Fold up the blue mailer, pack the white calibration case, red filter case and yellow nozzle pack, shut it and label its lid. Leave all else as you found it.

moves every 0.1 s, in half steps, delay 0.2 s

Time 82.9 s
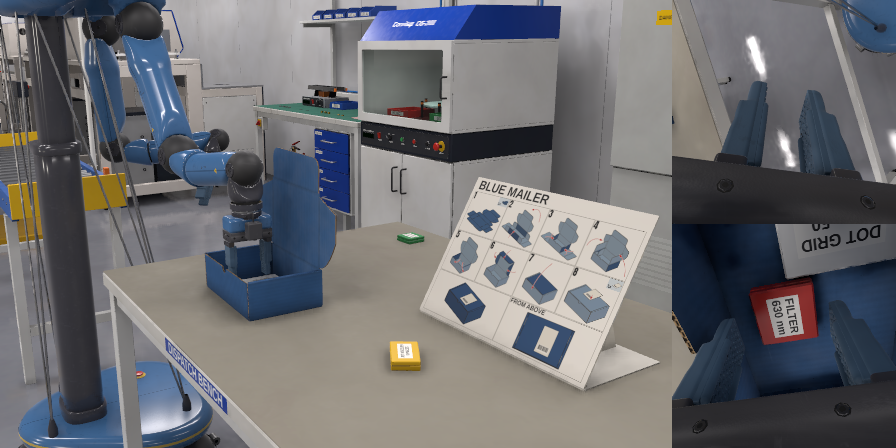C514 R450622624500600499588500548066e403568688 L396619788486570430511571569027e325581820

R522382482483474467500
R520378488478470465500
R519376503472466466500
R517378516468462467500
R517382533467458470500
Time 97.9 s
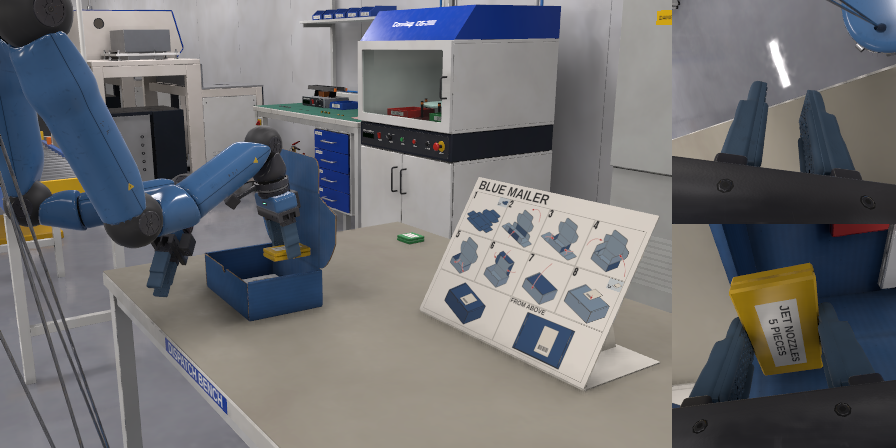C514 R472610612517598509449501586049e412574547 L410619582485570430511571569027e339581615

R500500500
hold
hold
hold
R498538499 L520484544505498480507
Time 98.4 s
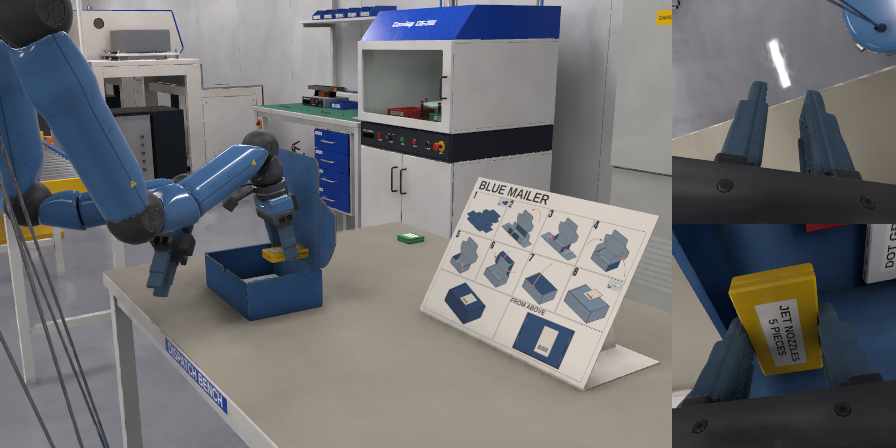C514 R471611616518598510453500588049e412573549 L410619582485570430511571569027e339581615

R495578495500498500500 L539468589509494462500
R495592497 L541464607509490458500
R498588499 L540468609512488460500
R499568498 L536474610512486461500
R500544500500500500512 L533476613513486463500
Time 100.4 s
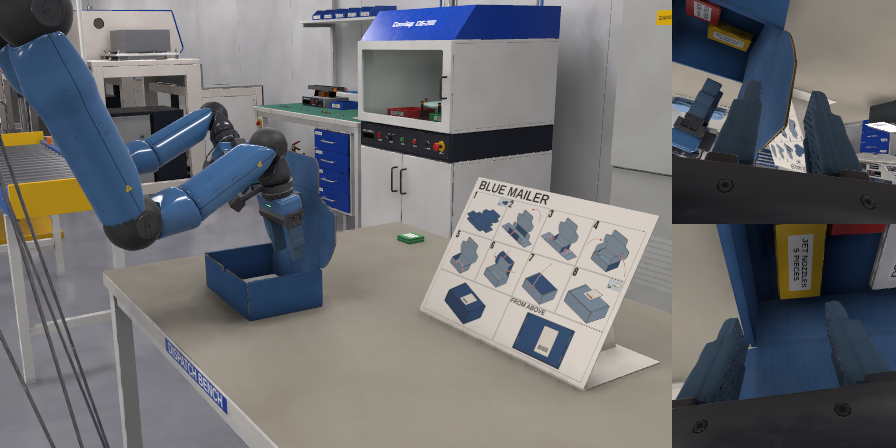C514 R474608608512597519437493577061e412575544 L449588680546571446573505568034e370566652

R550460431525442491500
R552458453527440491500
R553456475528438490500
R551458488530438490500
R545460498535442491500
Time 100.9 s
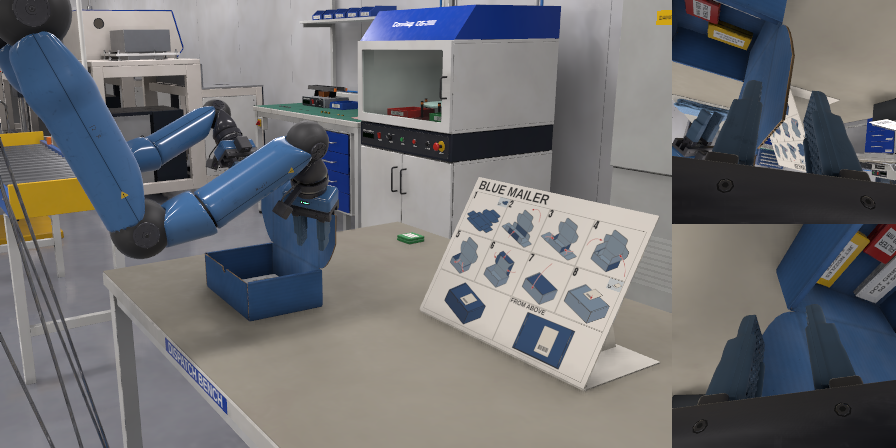C514 R489596589497588547404485522034e422574533 L449588679545571446573504568034e371565653

R536466509537448490500
R526476518536456488500
R512488513523474492500
R503496503
hold
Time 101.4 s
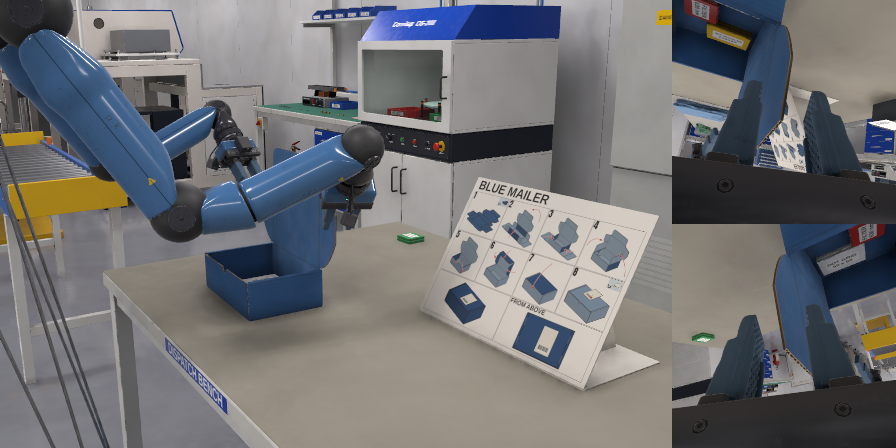C514 R498588591480572566403495476034e435568532 L450588679545571446573505568034e371565653

hold
R493520519500494500496 L512520484500510500496
R485538535500488500500 L523538471500518500500
R486536533500486500500 L521536471500516500500
R491524521500486500500 L511522480500514500500
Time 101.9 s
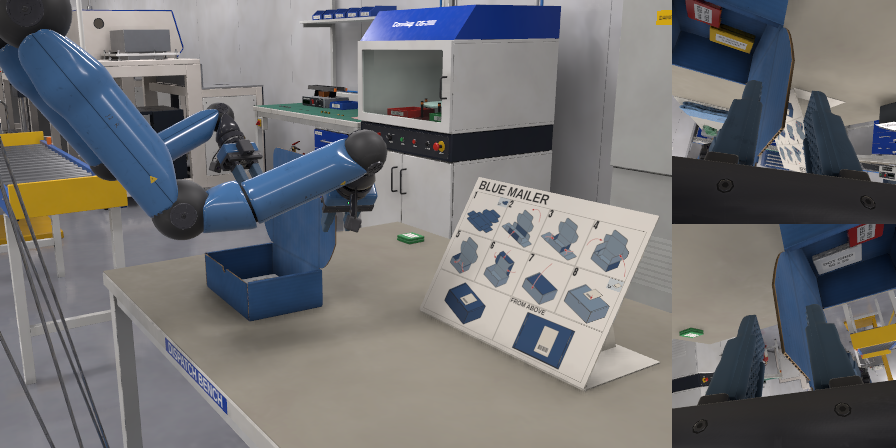C514 R496592595476571566405495470034e436567534 L452592676541571443578505563034e373564653

R494510508500490500500 L504510491500510500500
R494502502500494500470 L499502496500506500470
R495498497 L495498497
R495498497500502500500 L495498497
R493498496500508500500 L493500496500492500500
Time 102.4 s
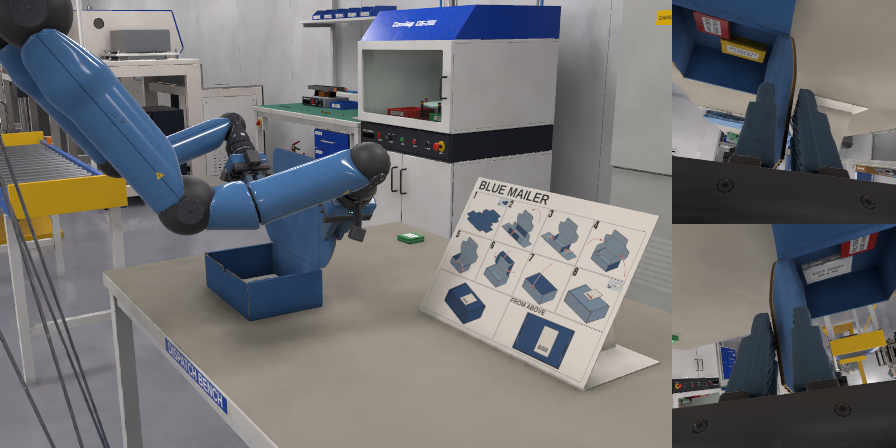C514 R495596598470571564407495462009e437566536 L454596673537571440583505556009e376563653

R488498495499518498500 L487498491500480500500
R478498494498538499500 L481498484501462502500
R467498494498556499500 L477498477502444501500
R456498497501568496500 L474500466503430497500
R451500503504574491500 L475502455506424492500
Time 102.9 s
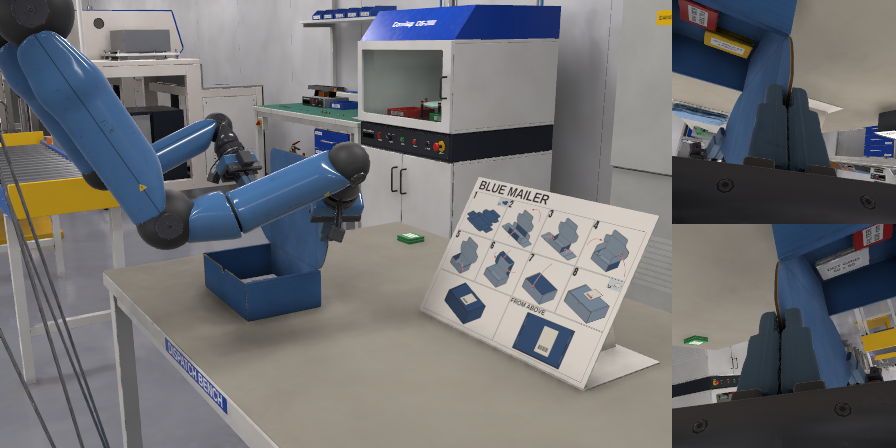C514 R492596596486572568401495484006e429571533 L451596671548572450568505573006e369569647

R451502509506576490500 L481504451506422490500
R454504512508576490500 L488506454504422491500
R462506514508572492500 L493506458501426489500
R467506517509568494500 L498508461501432489500
R470506520509564494500 L503508464499438490500
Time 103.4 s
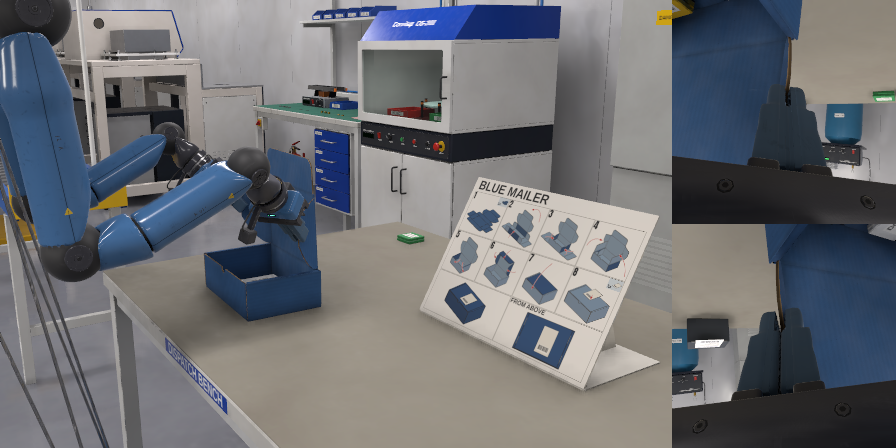C514 R479596597539569561415502552006e394581523 L444596660573569500501498600002e343581619

R473506524511560493500 L505508465499442490500
R478510518511548489500 L504510470502452485500
R481514507516528481500 L496514478506472478500
R481520497518512474500 L486520485513490472500
R478526489518504468500 L480526487516498469500
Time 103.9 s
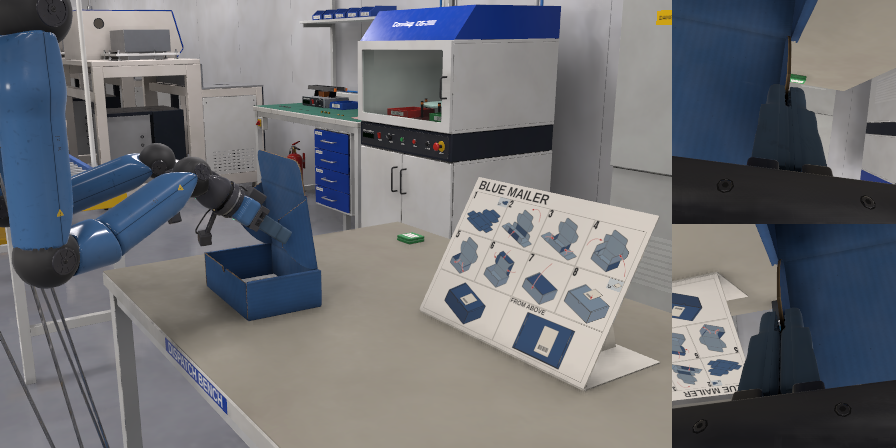C514 R472598602572559537454500589005e386581516 L444598652570558542449500586002e328581612

R480526487518500466500 L480528487518500468500
R483526490515500471500 L483526490516500473500
R488524495514500475500 L488524493514500475500
R492524494513500478500 L490524494513500478514
R493522496511500478500 L493524496511500480500
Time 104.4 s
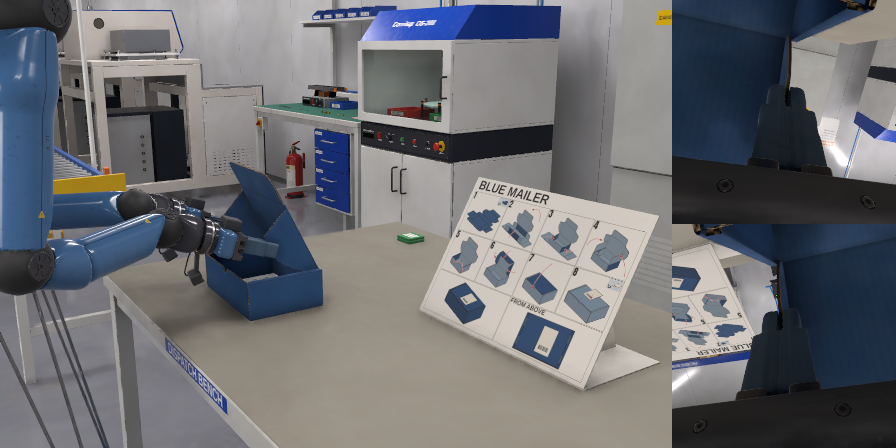C514 R467606600586526543456497590002e381579503 L440605649583526550448503585002e313578612

R493522496511500478500 L493522496511500480500
R493516496510500483500 L494516493508500483500
L497506495504500493500
L496500499
L493498498500500500500
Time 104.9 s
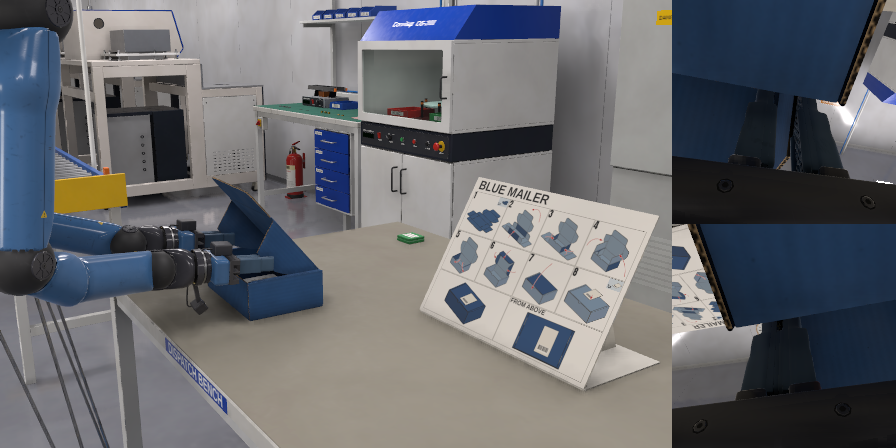C514 R465610599589509545455497589002e381579503 L438610647585509551448504586017e313578613

L476498488
L448494475
L429488490
L428480532
L444468554507498504534
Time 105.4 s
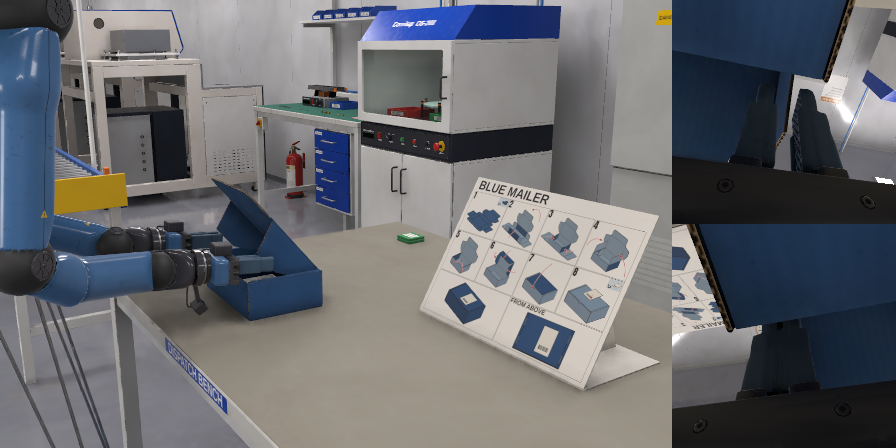C514 R465610599589509545455497589002e381579503 L430609644585509551448503586016e307576615

L469450546519492516500
L486436533527490522500
L497440526528492526500
L505454519524494527500
L512464515520496530500
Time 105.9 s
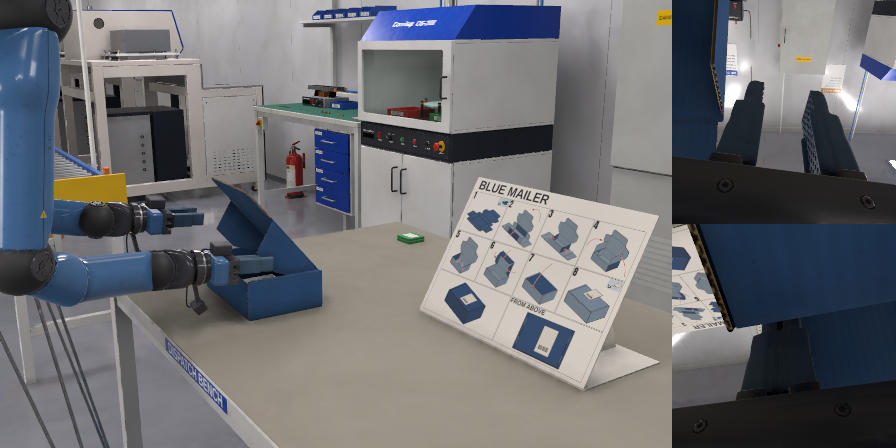C514 R465610599589509545455497589002e381579503 L419597655582511557445484582039e296571606

L516466512520496530500
L515464510520496530500
L520456513520498534500
L529444515519500538500
L537436513517504541500
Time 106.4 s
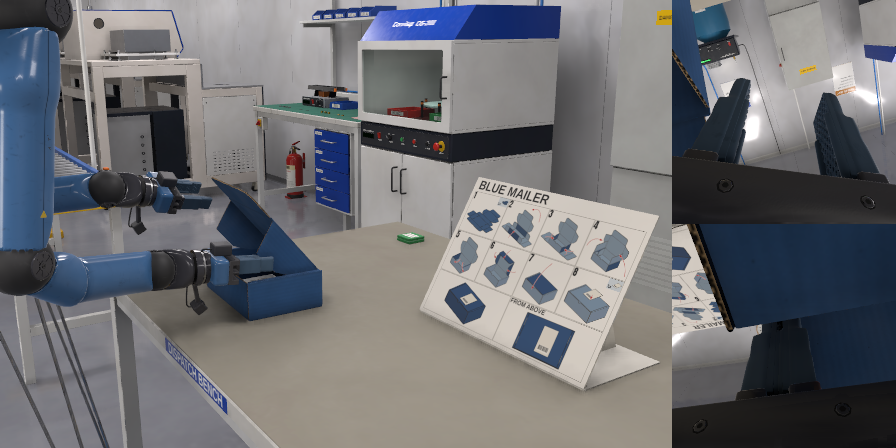C514 R465610599589509545455497589002e381579503 L423586659575521563451454574050e299573608

L547434504515510548500
L555434496513518555500
L565450472510532561500
L569478442510544568500
L567496418509554570500
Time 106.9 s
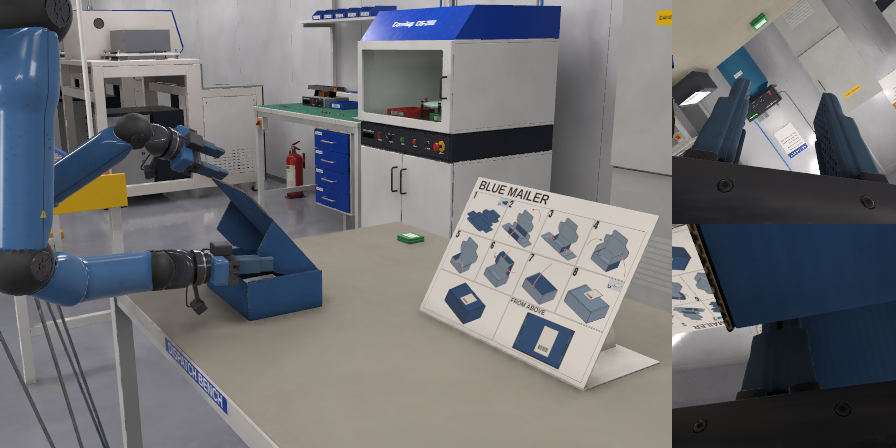C514 R465610599589509545455497589002e381579503 L435569660567544560486428568050e323580612

L557508404506560569500
L544516403504560561500
L530524411503554551500
L515522440501536533500
L504512476500516515500
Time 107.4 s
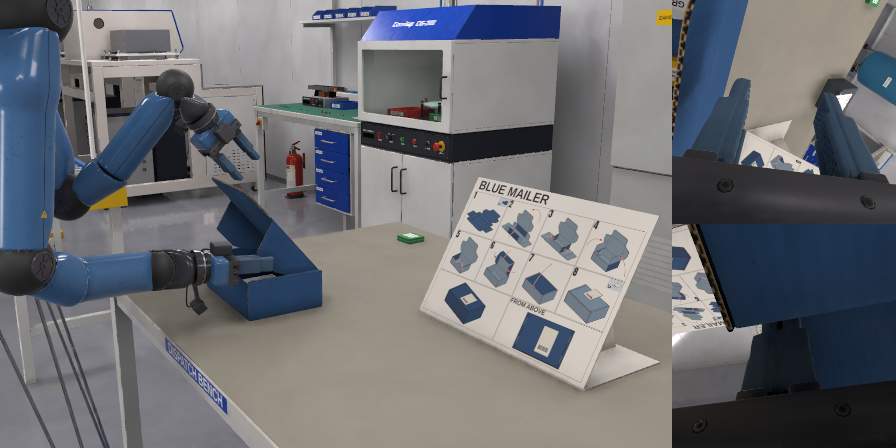C514 R465610599589509545455497589002e381579503 L452570633551581530567441545050e363577615

hold
hold
hold
hold
L488512495499498502503
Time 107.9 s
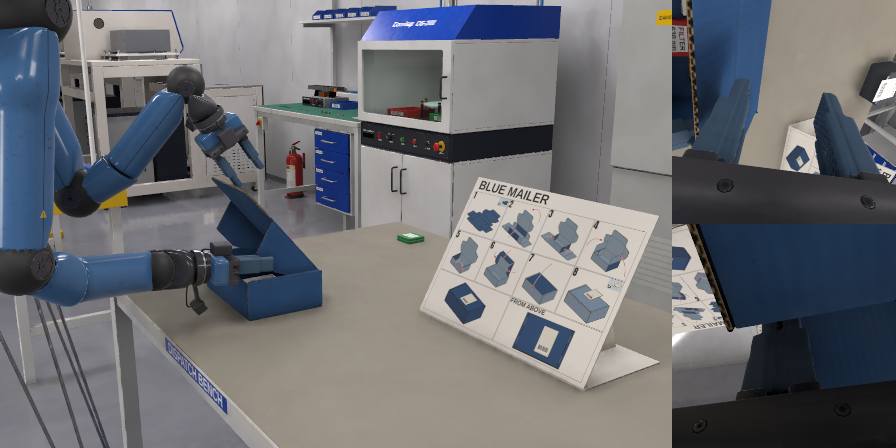C514 R465610599589509545455497589002e381579503 L452572630548584526574446540050e365577615

L476524488496498507500
L471530485494498510500
L474536486492498510500
L478546489493500512500
L485554492493500514500
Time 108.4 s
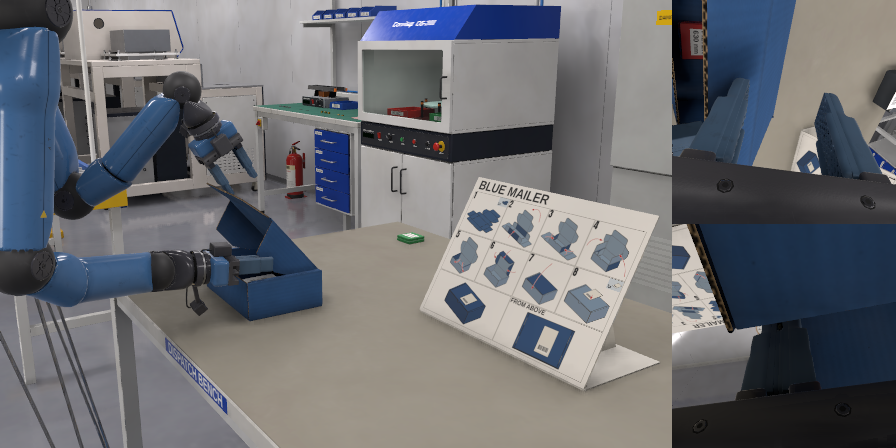C514 R465610598589508545455497589002e381579503 L447577628543587524576451543052e362578614

L497558497493500514500
L507556504493500512500
L515546508492500510500
L517538510494500510487
L515534508493500512500
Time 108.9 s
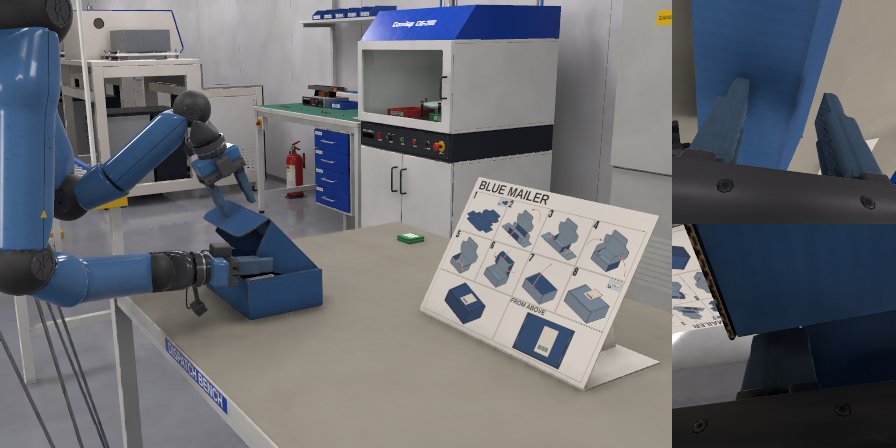C514 R465611599589508545455497589002e381579503 L447590627533593518581462546052e360578615

L510528508492500515500
L508516506496500509500
R500498500500500500514
L500504500500500500500
hold
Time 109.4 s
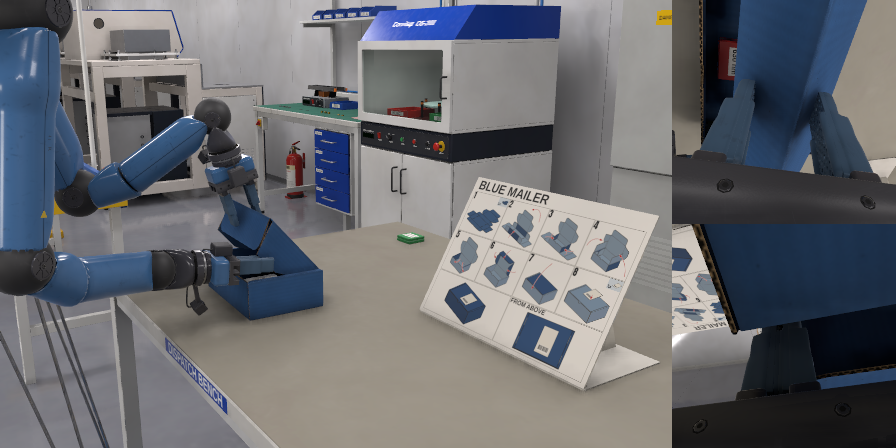C514 R465611599589510545455497589002e381579503 L450595629524596513584473547042e365577616

hold
hold
hold
hold
hold
hold
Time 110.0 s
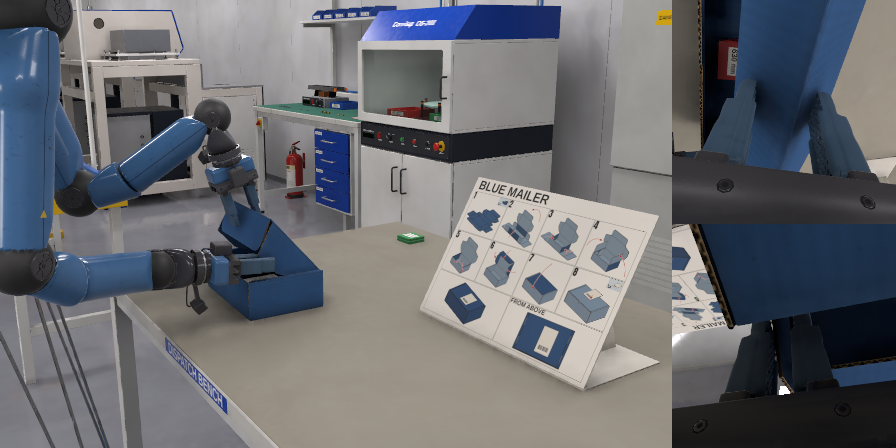C514 R465610599589509545455497589016e381579503 L450595629524596513584472547042e365577616

R496500499
R488498493
R465496476
R447494458 L498506501502500499500
R472486433 L491518496507500488500
R505478420 L483532490514498474500
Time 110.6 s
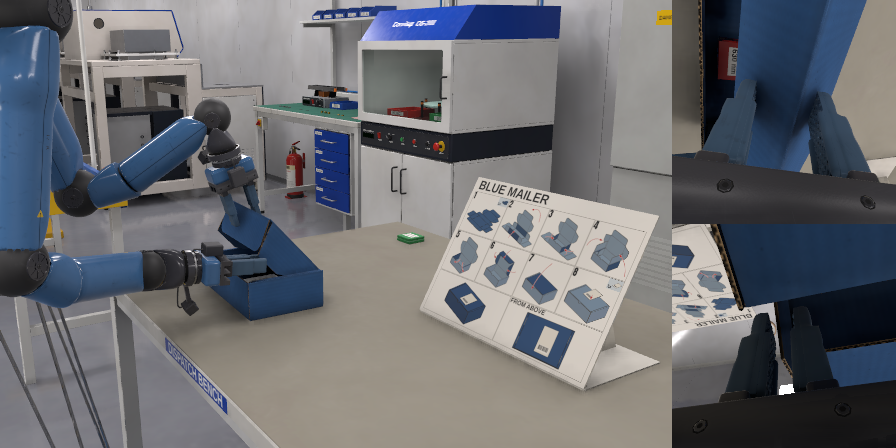C514 R459610595589509545455497589016e381579500 L449596629524596514584472547042e365577616

R513466434 L478544487520498466500
R507458457 L478550489524500458500
R505472480 L483552490524500458500
R503492495 L485548492520500466513
L486530493502500493500
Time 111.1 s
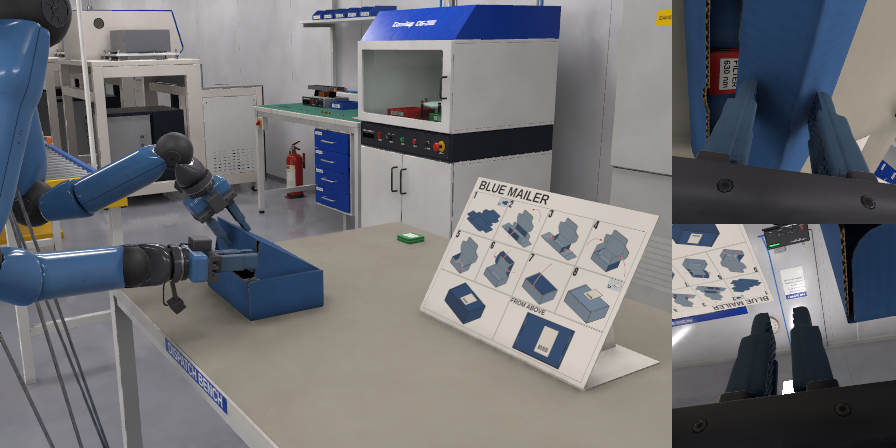C514 R459601579589509545455497589016e370573486 L444605626551581529571442540041e342581614

L486512493485500523523
L485504492476500542500
L485504490474500549500
L487504491475500544500
L488508493477500539500
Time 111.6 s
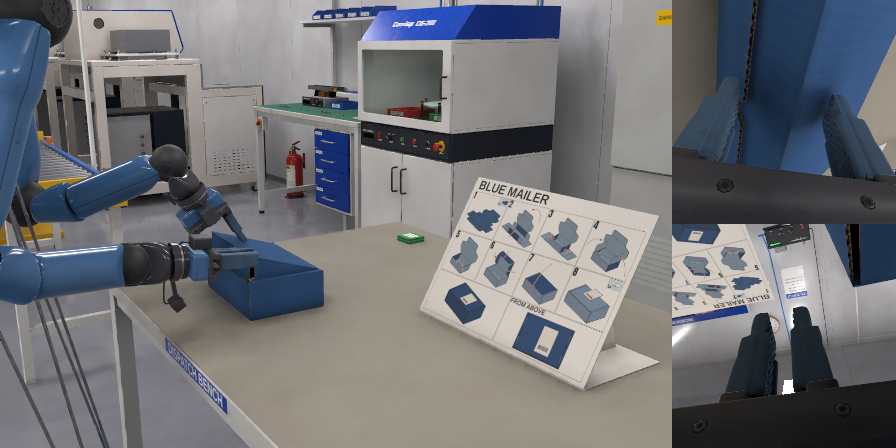C514 R459601579589509545455497589016e370572485 L440611624540589523577454543064e337581614

L491514496482500532500
L493518496484500527500
L493524498489500520500
L496530499493500512500
L498528499496500509500
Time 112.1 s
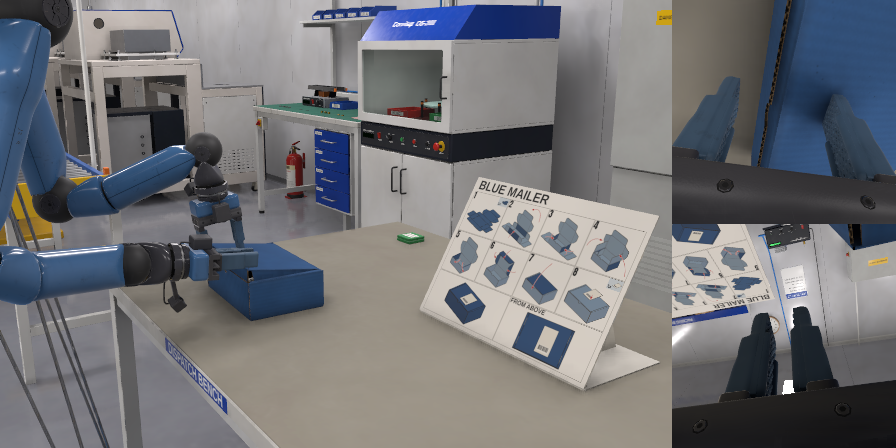C514 R459601579589509545455497589016e370572485 L438615622511599506587488549064e354580615

L498522501498500507500
L500514500
hold
hold
hold
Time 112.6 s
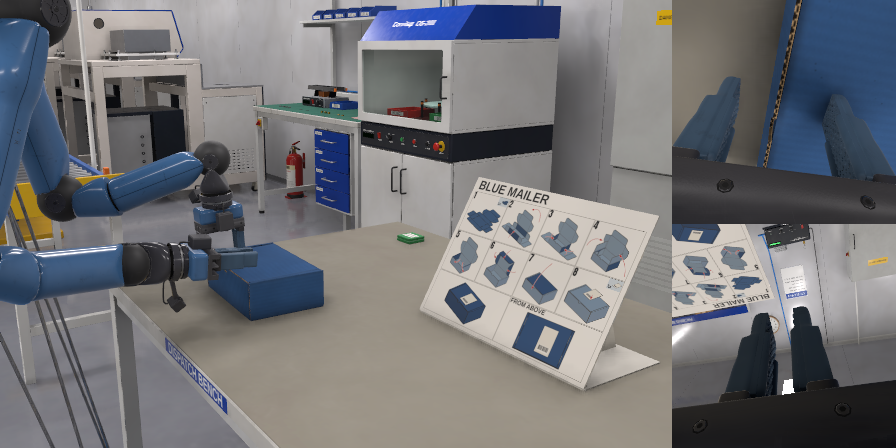C514 R459601579589509545455497589016e370572485 L437619622506600503587493549065e357579616

hold
hold
R504502501
hold
hold
R502500501
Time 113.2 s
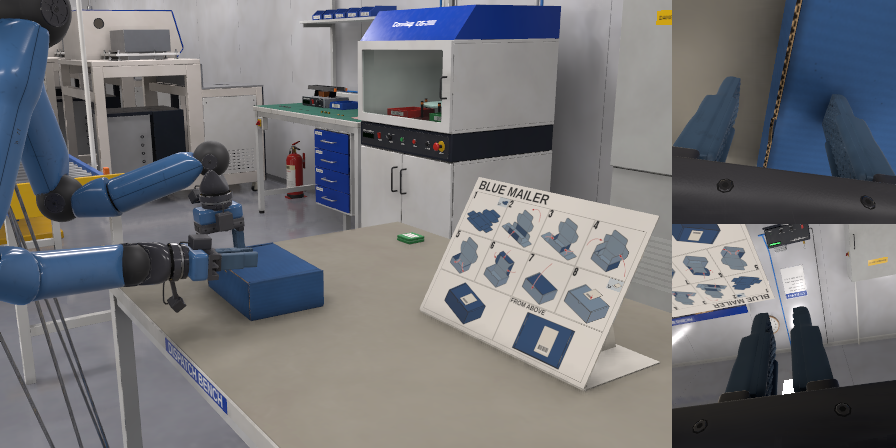C514 R459601579589509545455497589016e370572486 L437619622506600504587493549064e356579616

hold
L500506500
L500480500
L498452509496496501500
L496448547495476489500
L490466588494454477500
L482482610493442473500
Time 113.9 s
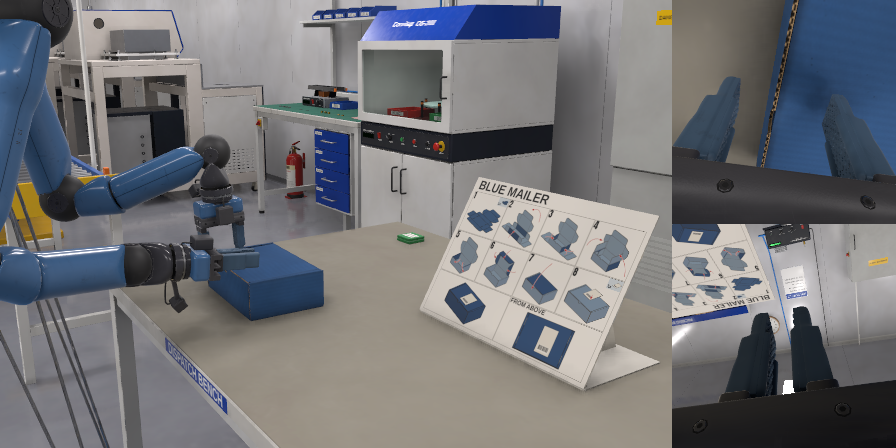C514 R460602579589509545455497589016e370572486 L437614623505600502586494550064e358579616

L475492616492440471500
L469496616494438469500
L462494614494436469500
L455490610494436469500
L448490607494436469480
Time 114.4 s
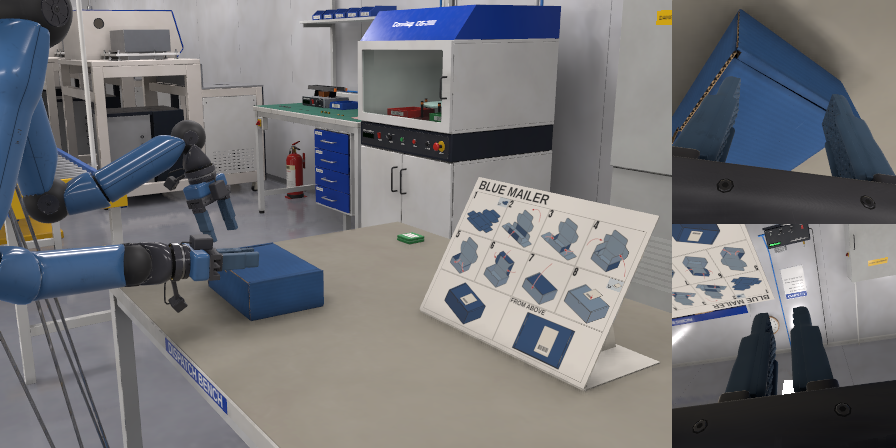C514 R459601579589509545455497589016e369572486 L432609652529596504546482587064e346581619

L442488607494436469500
L435488605493436467500
L430488600493436467500
L425486597493436467500
L420488594491438465500
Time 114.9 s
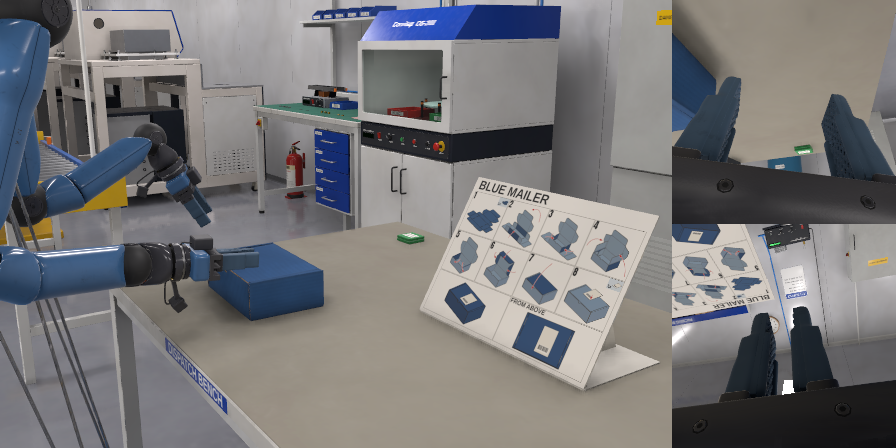C514 R459601579589509545455497589016e370572486 L415606684551583523476487596049e335581612

L417490591490440463500
L414494587490440463500
L409498587488440464500
L409504585488444464500
L409506585486446462500
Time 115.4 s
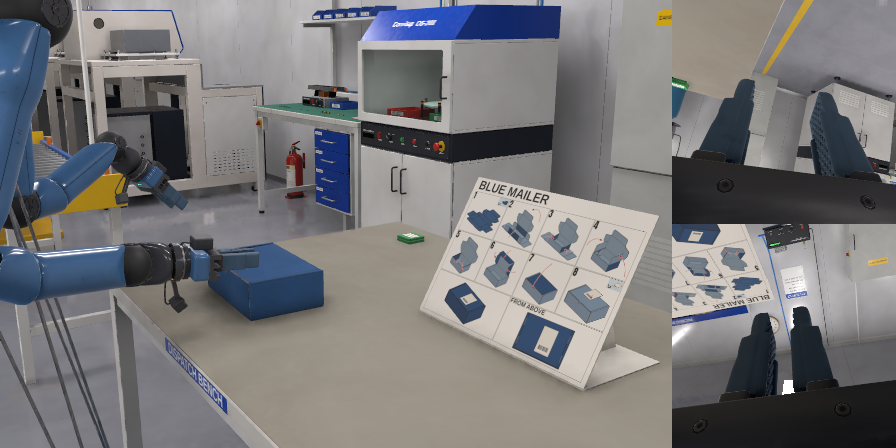C514 R459601579589509545455497589016e370572486 L395603707557569545430511571044e335581608

L408510583486450462500
L408514581486452462500
L408516581485454460500
L408518581485454460500
L407518579485456460500
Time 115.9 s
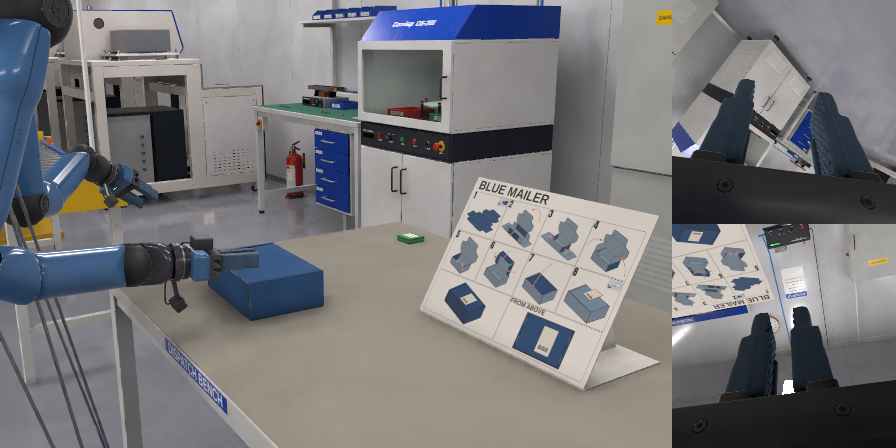C514 R459601579589509545455497589016e370572486 L370605730552557563416547527044e337581614

L405516579485456460500
L405514577487456460500
L402512576487456460500
L399512573490454461500
L399510571490450461500
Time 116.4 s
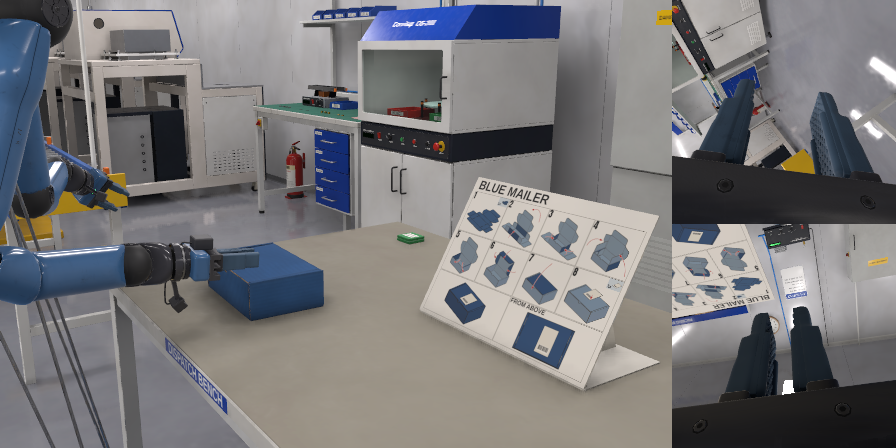C514 R459601579589509545455497589016e370572486 L344610753544548576439578486044e334580630

L394508568491448459500
L393506564495446460500
L401504554499446465500
L414500542500452471500
L450498522502472483500
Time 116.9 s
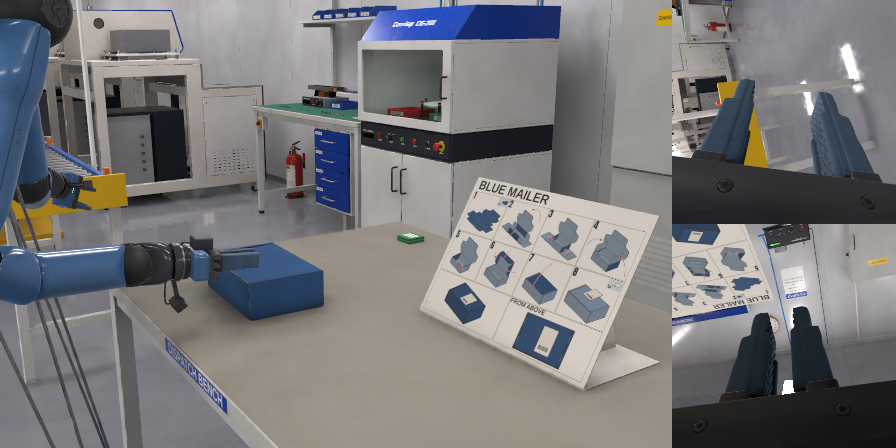C514 R459601579589509545455497589016e370572486 L315613772523542588486591460044e327575645

L483498507
L500500500500498500500
hold
hold
hold
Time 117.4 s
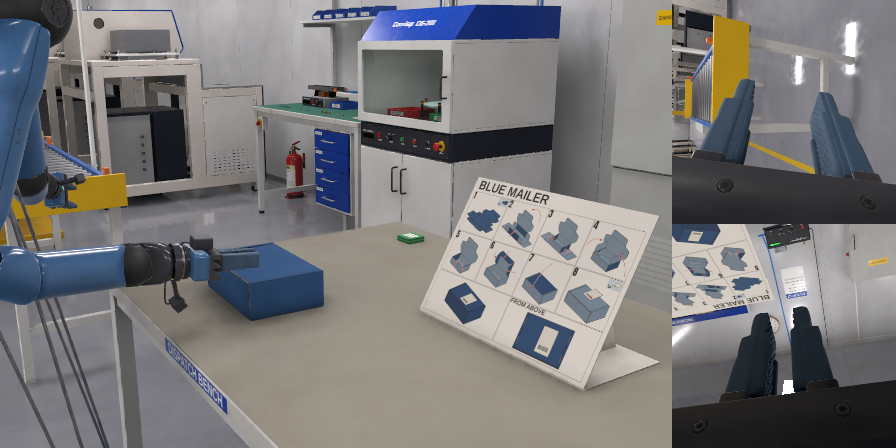C514 R459601579589509545455497589016e370572486 L303613778508539592508591460044e324573650

B501500496
B503499489
B504499480
B506499473
B508498465
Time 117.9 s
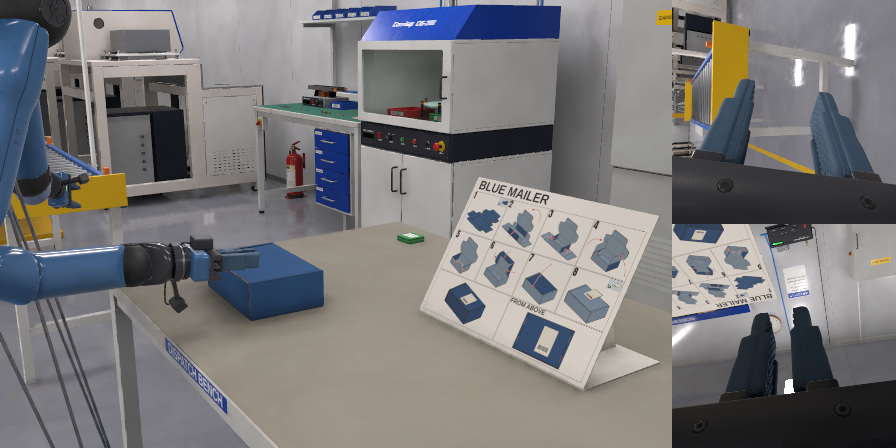C514 R460601577589509544456497590016e369572486 L307613778509539592508591460044e326573651

B509497458
B510497451
L500498500 B512497445
B513497439
B514497434
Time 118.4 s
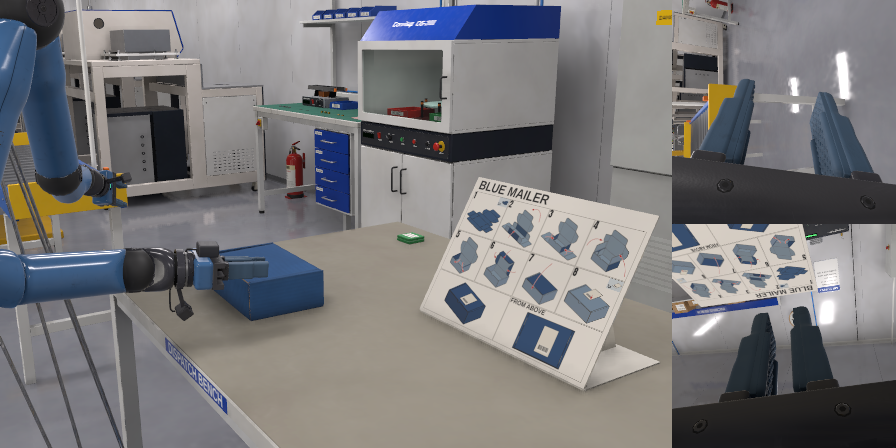C514 R467601559595509528472497596016e361572484 L349613783525539589501591459044e350573654

B515496430
B516495426
B516495423
B517496421
B517495420
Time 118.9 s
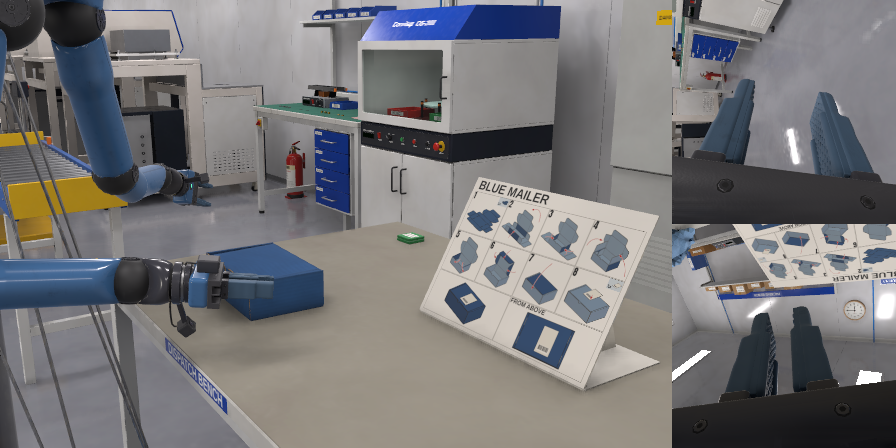C514 R471601532599509505496497600016e351572484 L411613777545539580491591460044e378573652

B517495419
B517495419
B517496420
B516495423
B516495426
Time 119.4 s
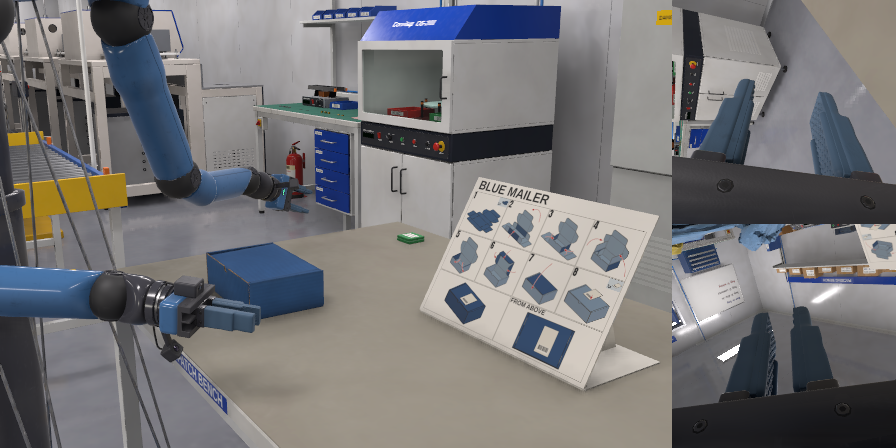C514 R466601492595509471530497595016e336572488 L492613744569539560478591466044e422573635

B515496429
B514497433
B513497439
B512497444
B511497450
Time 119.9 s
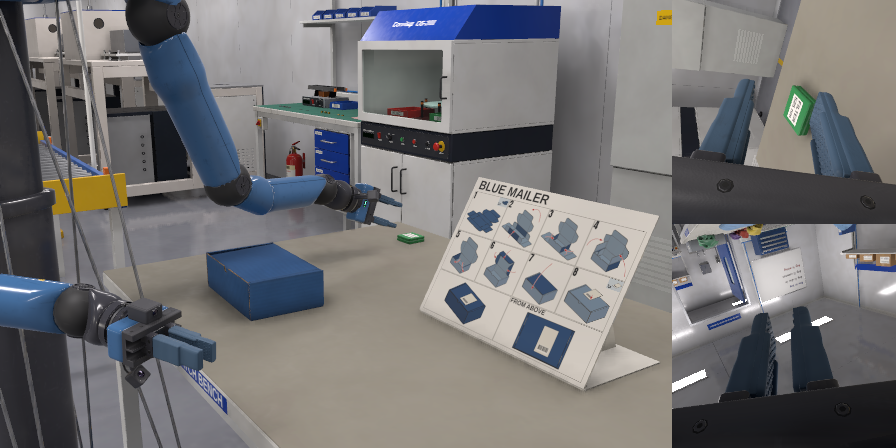C514 R453602465585509448552497585016e327572493 L541613702582539541470591472044e444573618

B510498457
B508498464
B506498471
B504499479
B503500487
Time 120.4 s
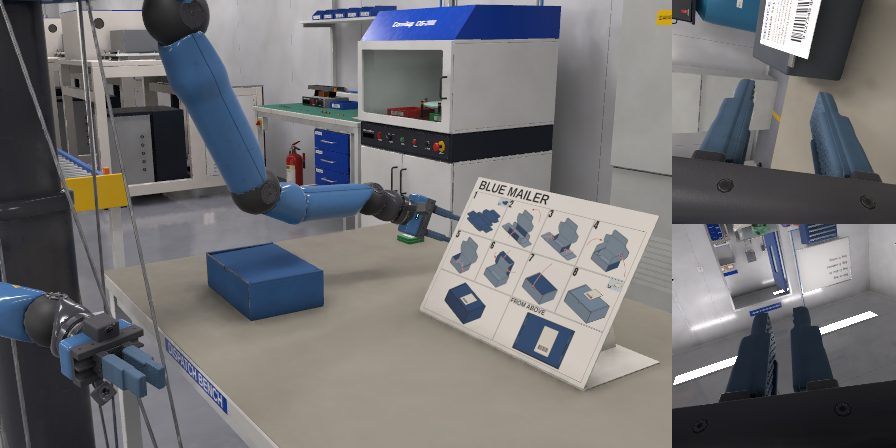C514 R441602448574509433567497574016e322572499 L570613665588539526466591478044e459573600

hold
hold
hold
hold
R541504506504500514484 L499500498500498500500
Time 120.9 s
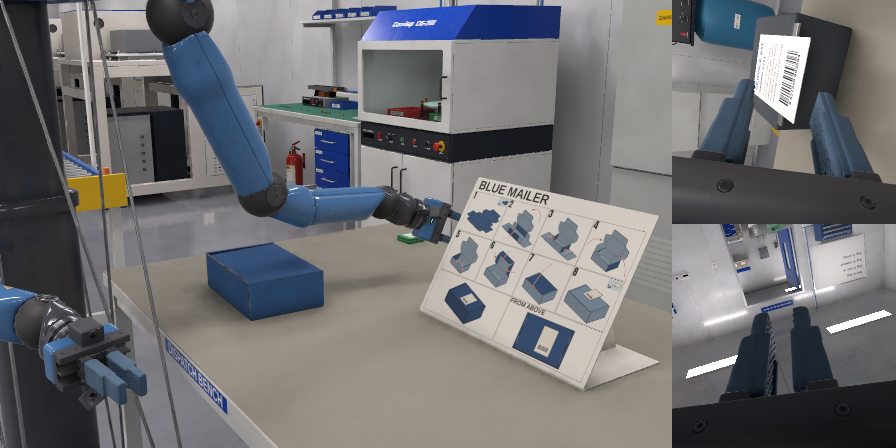C514 R437601444571509430570497571016e320572500 L576613656589539522465591480044e462573595

R583510515509502527500 L501502496500496500500
R600514519513500534500 L518510499
R603514520517498541500 L539516508
R603512522521494546500 L543516515
R604512526524488551500 L537514513500500500460
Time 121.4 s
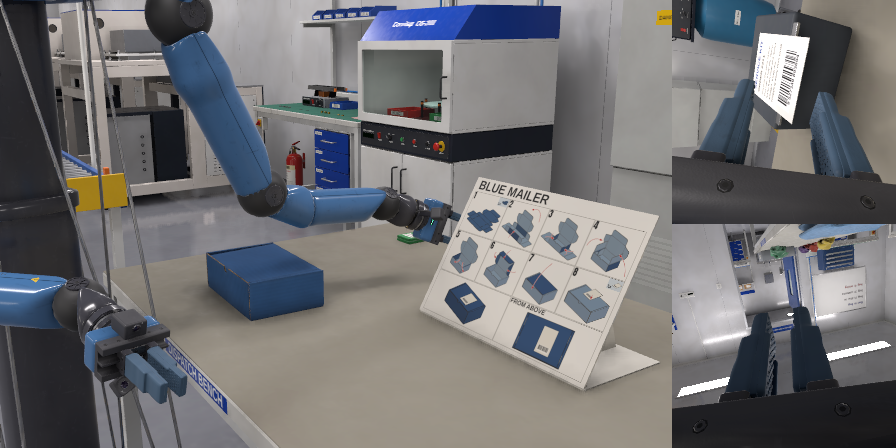C514 R451603447568524430571504570016e333577495 L577613656589539523465591479044e463573595

R602508526529480554500 L523508508500500500460
R602506526534470555500 L507502504500500500460
R596502526535462555500 L500498500500500500460
R587496524535458553500 L499498498500500500472
R577490523538458550500 L499500498
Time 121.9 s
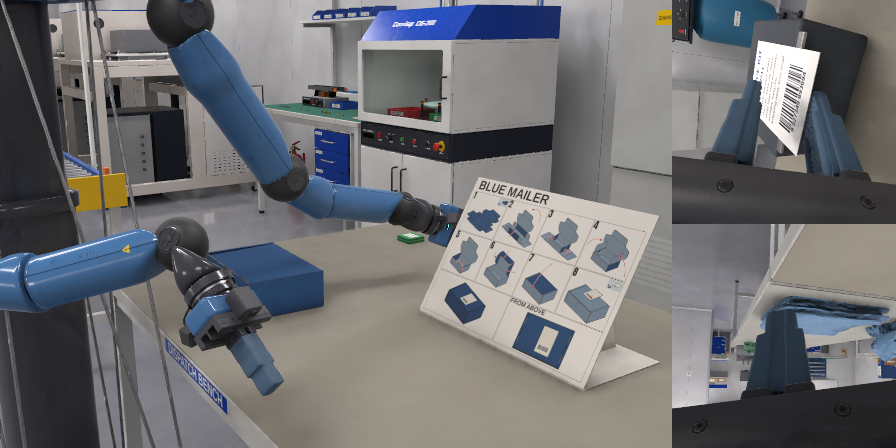C514 R481606453553569451554517583000e371580491 L586617658589539523465591479028e472567601

R564484522540458547500
R537484515530470533500
R512490505512488513500
hold
hold
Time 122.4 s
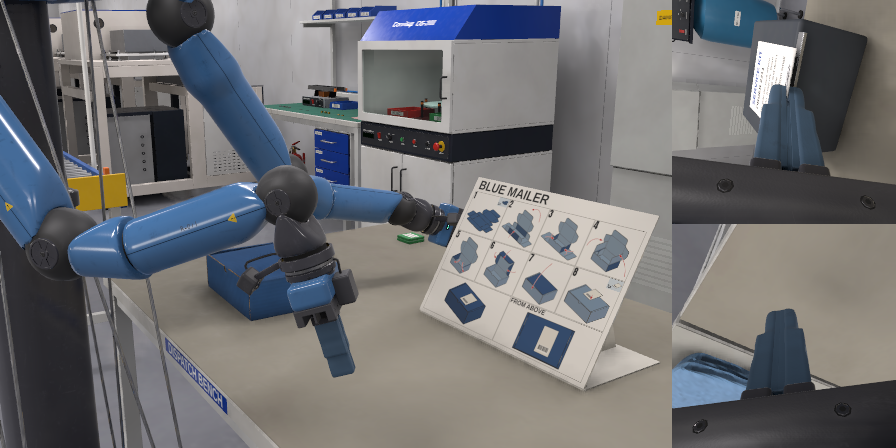C514 R500604459525597496514500599000e409565480 L586617658589539523465592479000e472567601

L500482500
L500458500
L490440492
L474428482
L451436464505508509500
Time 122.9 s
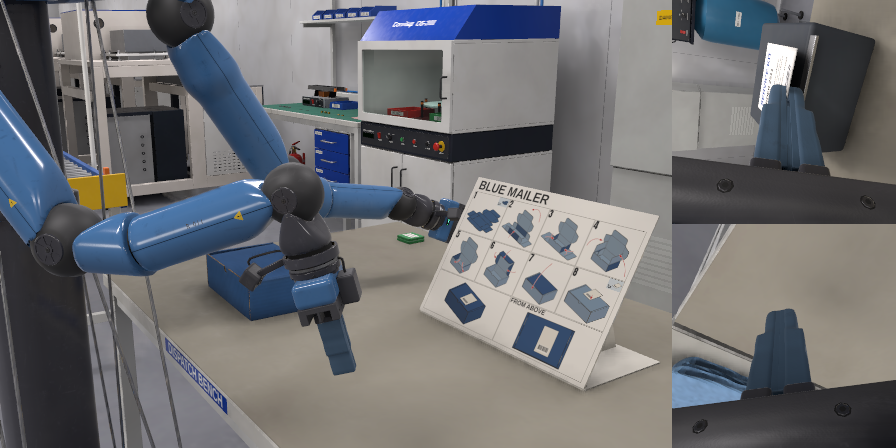C514 R500603459525597496514500599000e409565480 L586612658589539523465591479000e471568600

L431450442512516520500
L415468430516520527500
L407482426517520531500
R500500500 L405488426515518531500
L405490424513516532500
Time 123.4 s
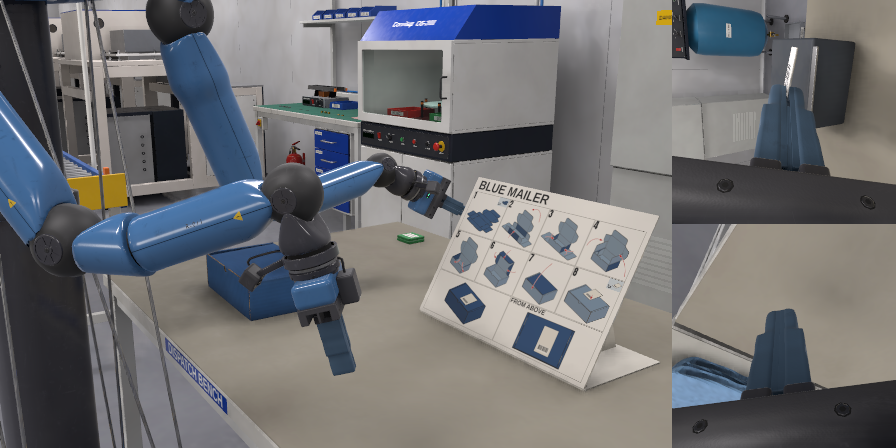C514 R500603459526597496514500599000e409565480 L570597646585549518452587490000e456576589

L407490424510516530500
L408490419508516529500
L416488413505518528500
L424486404502518524500
L442488393498522517500
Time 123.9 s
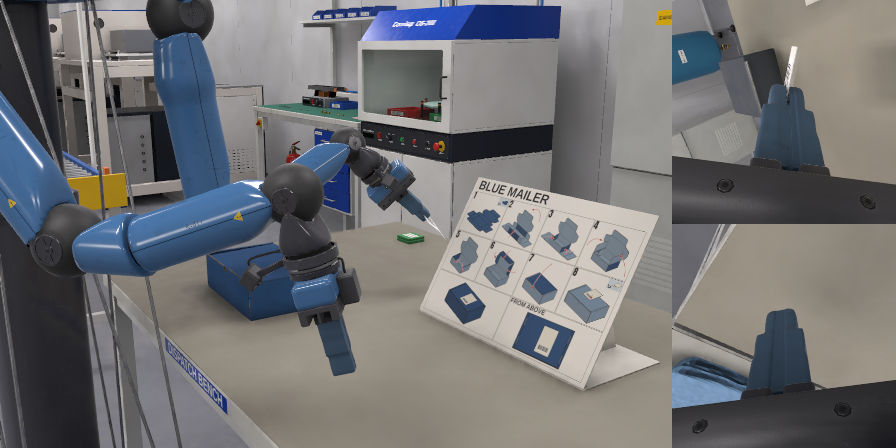C514 R500603459526597496514500599000e409565480 L541594623568572513427568509000e437581575

L461490384493526512500
L481492377488530508500
L499496372486534504500
L509498371483534498500
L513498370480534495500
